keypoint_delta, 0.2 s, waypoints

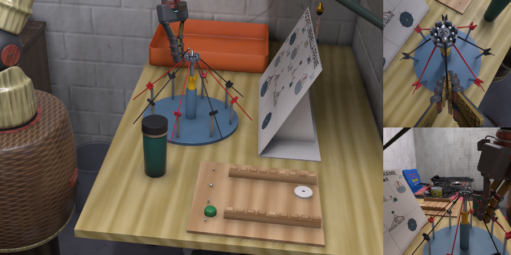R -22 782 1722, 16 94 -30, -88 1 -47, 1. Camera 1831, 1 52 85, 100 -2 0

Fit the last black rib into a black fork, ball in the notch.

R502505498496500497504500501
